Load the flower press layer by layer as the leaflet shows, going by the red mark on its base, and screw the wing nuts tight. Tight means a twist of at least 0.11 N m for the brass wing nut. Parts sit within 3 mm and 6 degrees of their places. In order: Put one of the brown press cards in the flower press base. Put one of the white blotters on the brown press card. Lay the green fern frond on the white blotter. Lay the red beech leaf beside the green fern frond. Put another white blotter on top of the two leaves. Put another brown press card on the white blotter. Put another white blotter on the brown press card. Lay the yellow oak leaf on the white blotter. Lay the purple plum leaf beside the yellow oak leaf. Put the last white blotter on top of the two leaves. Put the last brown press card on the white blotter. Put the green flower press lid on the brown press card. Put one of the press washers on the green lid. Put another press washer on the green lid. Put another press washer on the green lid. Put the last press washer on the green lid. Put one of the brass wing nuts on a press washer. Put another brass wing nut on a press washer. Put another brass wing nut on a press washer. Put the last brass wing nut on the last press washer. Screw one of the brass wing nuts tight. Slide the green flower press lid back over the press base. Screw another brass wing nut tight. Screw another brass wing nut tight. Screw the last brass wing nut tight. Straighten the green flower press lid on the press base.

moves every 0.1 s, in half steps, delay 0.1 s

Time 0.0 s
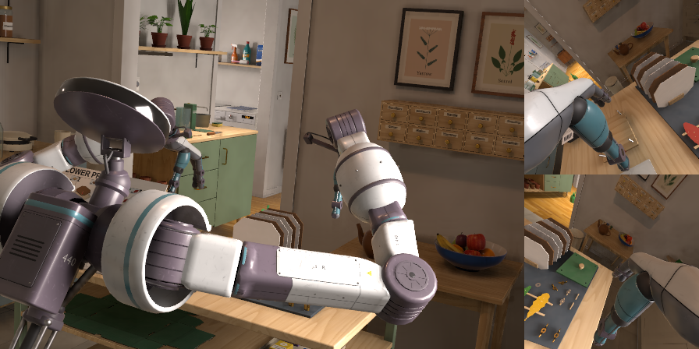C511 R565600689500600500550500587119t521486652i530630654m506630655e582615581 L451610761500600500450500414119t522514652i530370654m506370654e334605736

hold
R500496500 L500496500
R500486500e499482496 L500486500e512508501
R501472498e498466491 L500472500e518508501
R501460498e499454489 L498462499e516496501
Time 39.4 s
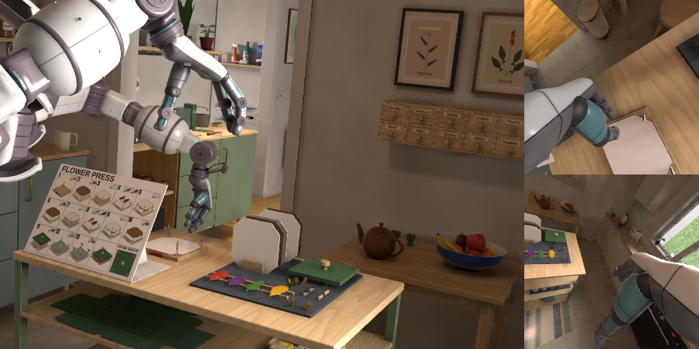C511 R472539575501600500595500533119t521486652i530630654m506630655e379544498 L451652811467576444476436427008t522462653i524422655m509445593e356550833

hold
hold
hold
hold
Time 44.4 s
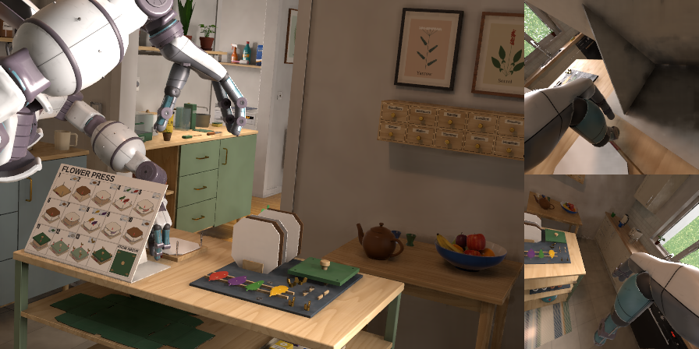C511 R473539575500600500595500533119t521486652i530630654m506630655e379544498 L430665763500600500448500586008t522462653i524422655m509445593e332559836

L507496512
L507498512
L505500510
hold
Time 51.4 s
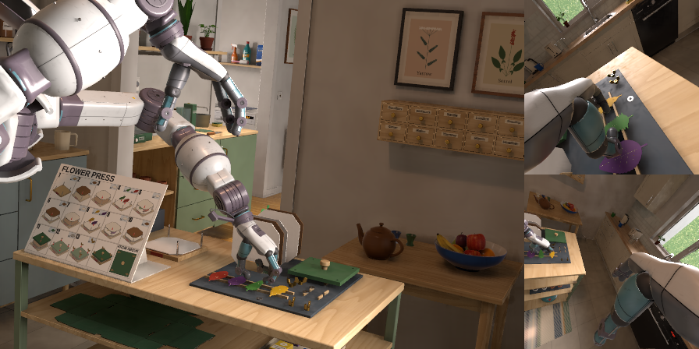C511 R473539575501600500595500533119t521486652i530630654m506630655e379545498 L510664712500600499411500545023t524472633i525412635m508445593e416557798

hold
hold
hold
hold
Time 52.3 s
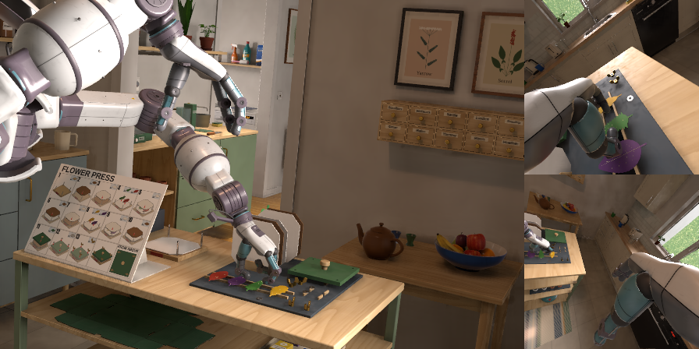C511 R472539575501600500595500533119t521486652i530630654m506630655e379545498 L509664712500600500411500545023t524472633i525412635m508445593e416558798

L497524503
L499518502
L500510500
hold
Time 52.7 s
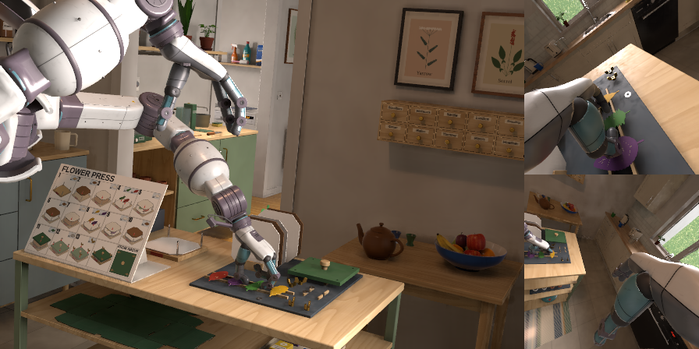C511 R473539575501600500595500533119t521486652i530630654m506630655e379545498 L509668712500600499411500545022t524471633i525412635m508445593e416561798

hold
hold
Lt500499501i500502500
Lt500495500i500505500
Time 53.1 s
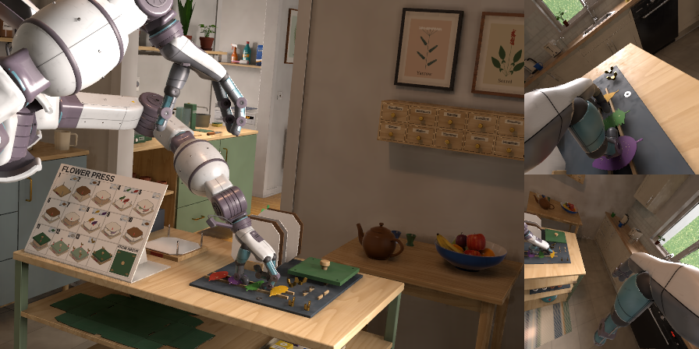C511 R472539575500600500595500533119t521486652i530630654m506630655e379545498 L509668712500600500411500545022t524471633i525413635m508445593e416561798

hold
Li501505500
Li500505500
Li500505500
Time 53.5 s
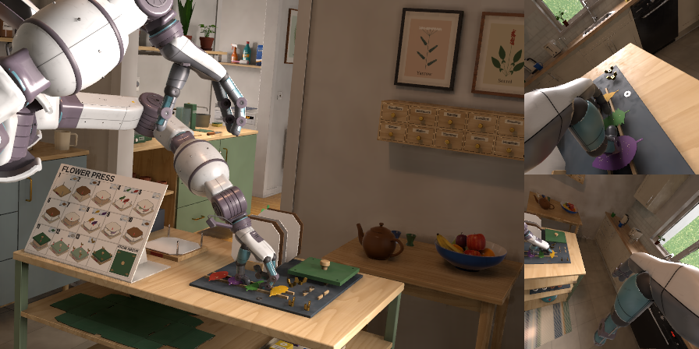C511 R473539575500600500595500533119t521486652i530630654m506630655e379545498 L509668712500600500411500545015t524467633i526418635m508445593e416561798

Li500502500
Lt500501500i500501499m500500499
Lt501499499i501502498m500501496
hold
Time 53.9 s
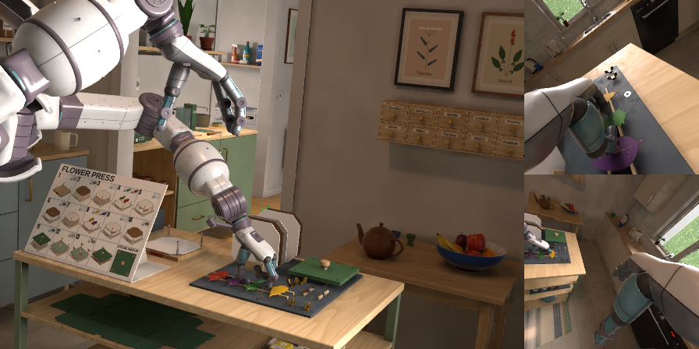C511 R473539575500600500595500533119t521486652i530630654m506630655e379545498 L509668712500600499411500545014t524467633i526420635m509445592e416561798

Lt501497499i501504499m500500496
Li500503500m500500496
Lt500498500m500500496
Lm500500496
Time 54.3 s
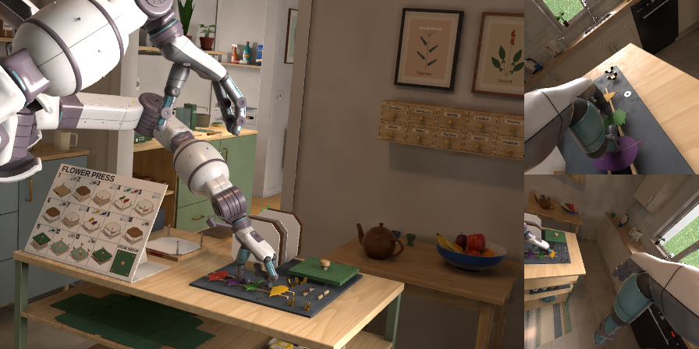C511 R472539575501600500595500533119t521486652i530630654m506630655e379545498 L509668712500600499411500545013t525466633i526420635m509446586e416561798

L500498500m500500496
L500490500e501484498
L499476502t500498499m500499497
L496460507t500497499i501505499
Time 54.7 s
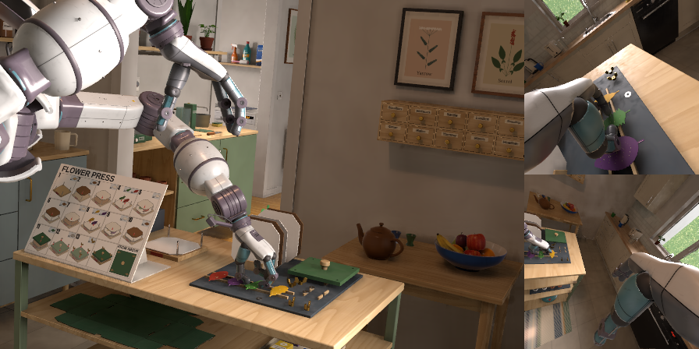C511 R473539575501600500595500533119t521486652i530630654m506630655e379544498 L509665712500600499411501545013t525466633i526420635m509446582e416558799

L476446524
L460430544
L445432561500502500500e437442557
L435444571e429446558
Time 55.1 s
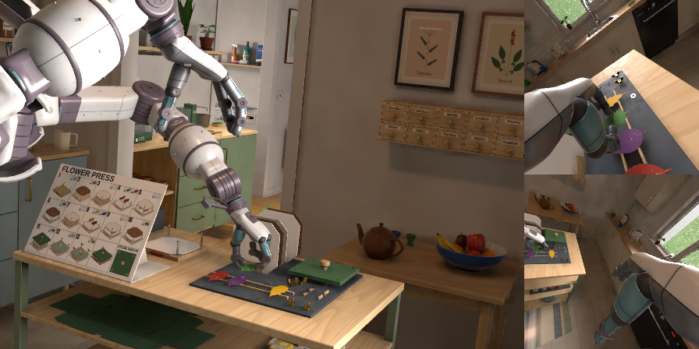C511 R473539575500600500595500533119t521486652i530630654m506630655e379544498 L501652721501600500411501546013t525466634i526421636m509445581e406549808

L432452574
L432458574
L432462576e412466551
L431466578501502504500
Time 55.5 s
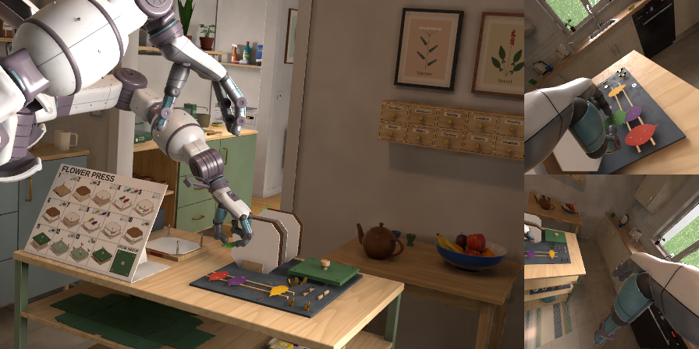C511 R473539575500600500595500533119t521486652i530630654m506630655e379544498 L486643736501600500411501546013t525466634i526421636m509445581e387541820

L429472579
L427480579e392504549
L426486580e384522547
L428492583499502502500e384520539
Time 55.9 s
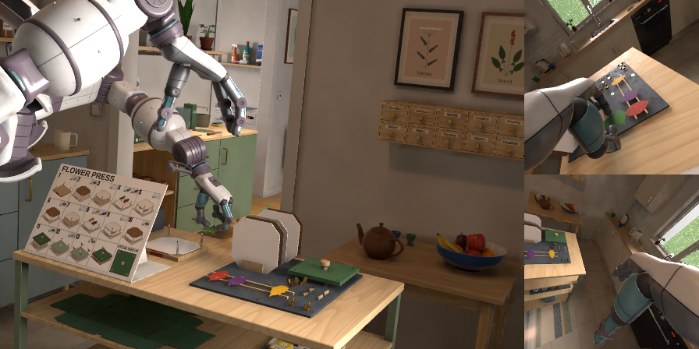C511 R473539575501600500595500533119t521486652i530630654m506630655e379545498 L469637755501600500412501547013t525466634i526421636m509445581e363542830

L428500583e389514530
L426508582e389530524
L426514580e386544519
L428518581
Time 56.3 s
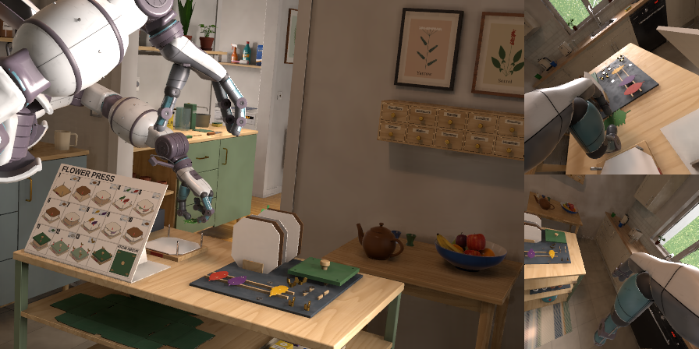C511 R473539575501600500595499533119t521486652i530630654m506630655e379545498 L453639772501600499412501547013t525466634i526421636m509445581e338548836

L427528579
L429536577501502502500
L435544573
L443554565
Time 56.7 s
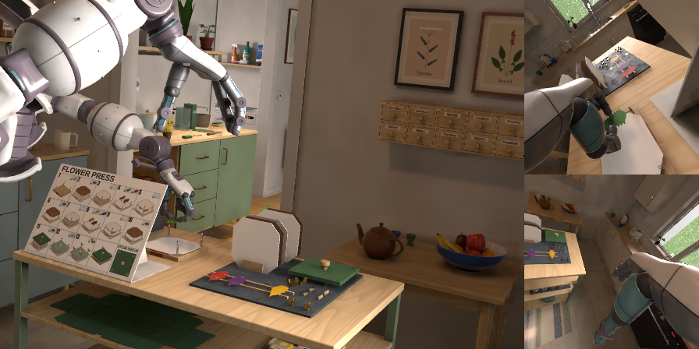C511 R472539575501600500595499533119t521486652i530630654m506630655e379544498 L439646787501600500412501548013t525466634i526421636m509445581e316554836

L459562548
L474564530
L488560513
L497550503
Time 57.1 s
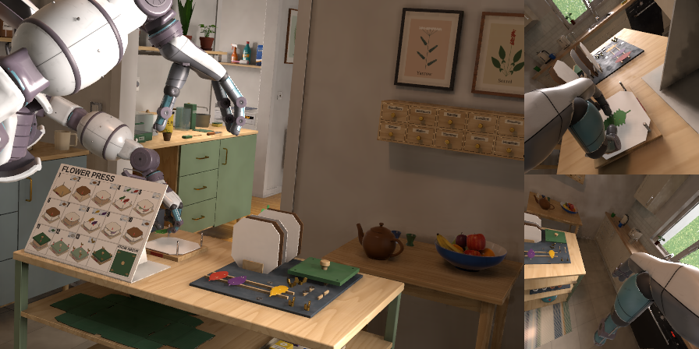C511 R472539575501600500595500533119t521486652i530630654m506630655e379544498 L433660794500600500412500548013t525466634i526421636m509445581e312558835

L500530500
L499510502500500500500
hold
hold
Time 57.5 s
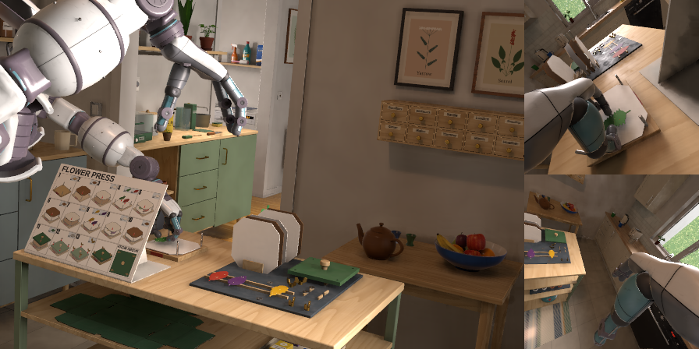C511 R473539575501600500595500533119t521486652i530630654m506630655e379544498 L433663794500600500412500548013t525466634i526421636m509445581e314558835

hold
L501500498
hold
hold
hold
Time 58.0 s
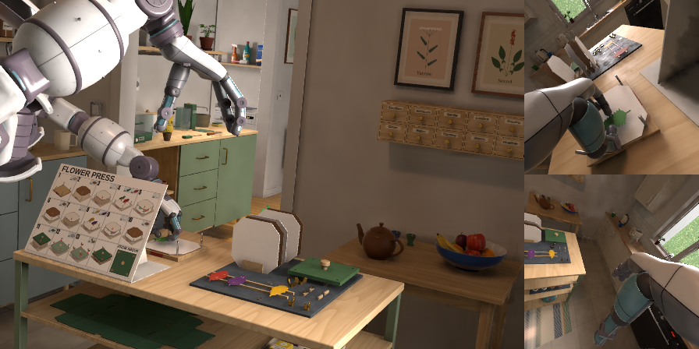C511 R473539575500600500595500533119t521486652i530630654m506630655e379544498 L433663794500600500412500548013t525466634i526421636m509445581e314558835

L503506503
L507514504
L506516502
L502514501
hold
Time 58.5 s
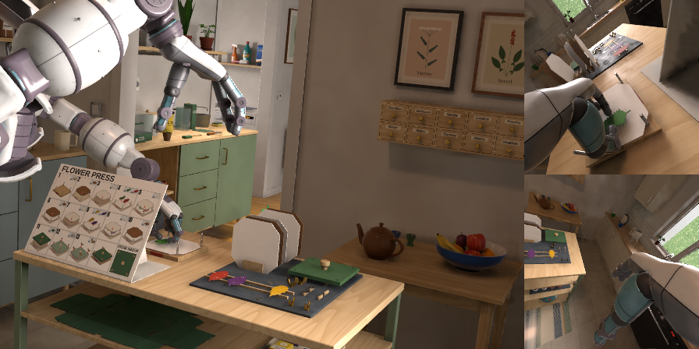C511 R473539575500600500595500533119t521486652i530630654m506630655e379544498 L434666794500600500412500548013t525466634i526421636m509445581e316559836

hold
hold
hold
Lt499498499i500503499
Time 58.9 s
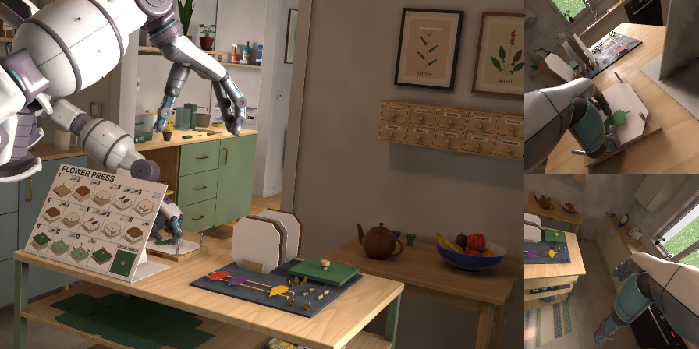C511 R473539575500600500595500533119t521486652i530630654m506630655e379544498 L434666795500600500412500548013t524466634i526421636m509445581e316559836

Lt500499500i500501500
Lt500501500i500499500
hold
Lt500502500i500498500
Lt500502500i500498500m500500501
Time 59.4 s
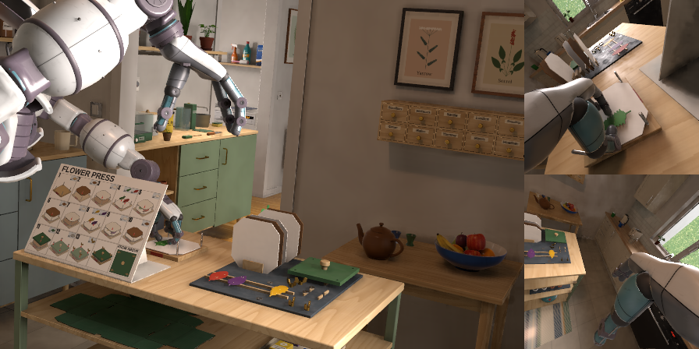C511 R473539575500600500595500533119t521486652i530630654m506630655e379544498 L434666795500600500412500548014t524467634i526420636m509445581e316559836

Lt500501500i500497500m500501505
L500490500t500499500
L500478500
L500466500m500500504
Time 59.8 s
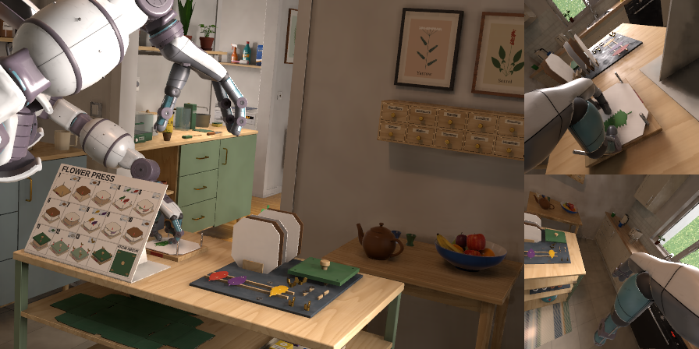C511 R473539575500600500595500533119t521486652i530630654m506630655e379544498 L434664795500600500412500548016t524467634i526417636m509446586e315558836

L501464498i500500499m500500505
L501474498m500500505
Lm500500504
hold
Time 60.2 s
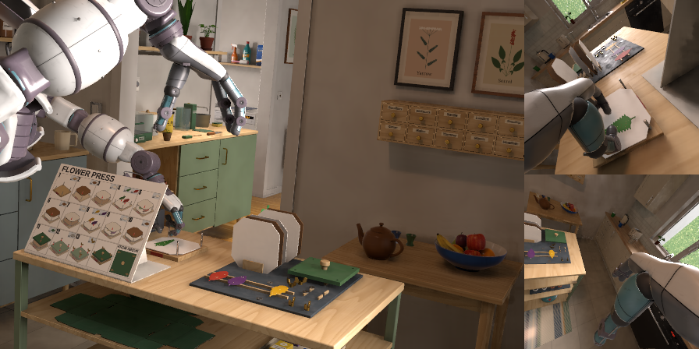C511 R472539575500600500595500533119t521486652i530630654m506630655e379544498 L434658794500600500412500548015t524467634i526417635m509446592e312558835

hold
Lm500500501
hold
hold
L520466487500498500500t500504500i499496500
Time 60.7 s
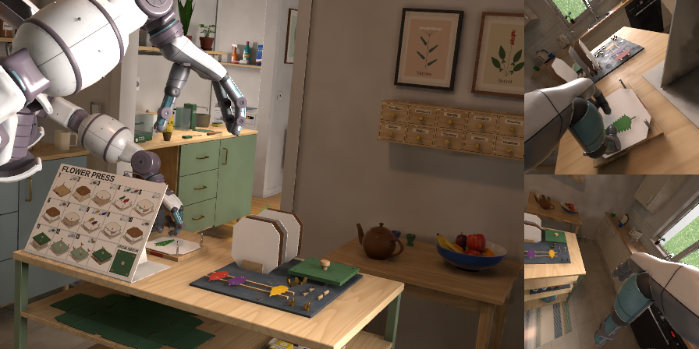C511 R472539575500600500595500533119t521486652i530630654m506630655e379544498 L434658794500600500412500548015t524467634i526417635m509446593e313558835

L543436473t500507500i499493500
L563430462t500509501i498491501
L571444456e572476504
L577452452e580472503
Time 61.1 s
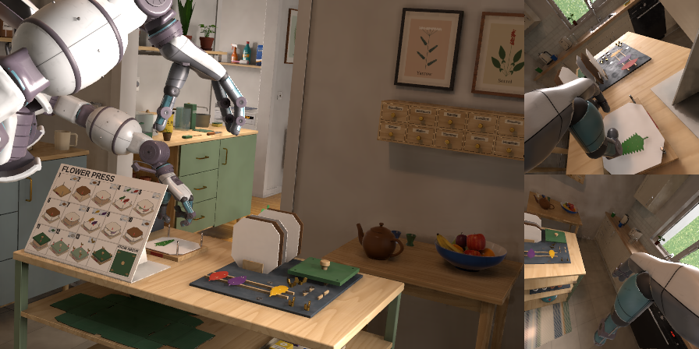C511 R472539575501600500595500533119t521486652i530630654m506630655e379544498 L446645787500600500412500547027t524475634i524408636m509446593e323555836

L577456450
L575464445500498500500
L574468440
L568478430e591480487
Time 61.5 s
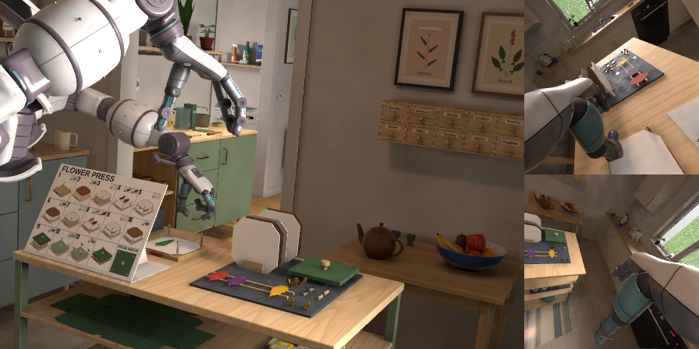C511 R472539575500600500595500533119t521486652i530630654m506630655e379544498 L464637774499600500412499547029t524476635i524407636m509446593e342550835

L562486422e591480483
L553498418e587488480
L546508414e584496477
L535520408499498498500e580504476
